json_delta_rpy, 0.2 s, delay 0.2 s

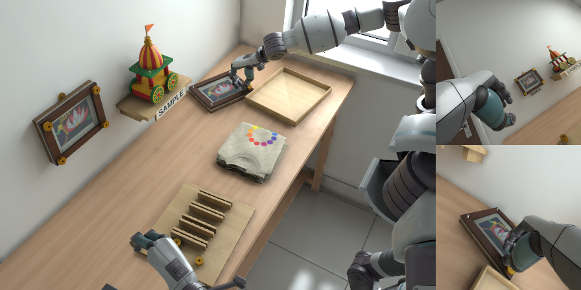R 793 -432 53, 5 -1 -100, 100 -3 6, 8, tips 22 44 153, 33 73 155, 9 73 155. L 534 472 247, 75 -15 -64, -63 13 -77, 24, tips 21 -35 153, 30 -80 155, 6 -80 155. Base. Camera 115 820 1112, 38 -60 -71, -85 -53 -1

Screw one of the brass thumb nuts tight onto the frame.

{"right": {"position": {"x": -1.7, "y": -1.3, "z": 11.3}, "rotation": {"roll": 0.0, "pitch": 1.5, "yaw": 9.6}, "grip": 0.35, "thumb": {"thumb_x": 0.9, "thumb_y": -6.7, "thumb_z": -0.3}, "index": {"index_x": 0.0, "index_y": 7.0, "index_z": -0.1}, "middle": {"middle_x": 0.0, "middle_y": 6.1, "middle_z": -0.1}}, "left": {"grip": 0.20}}
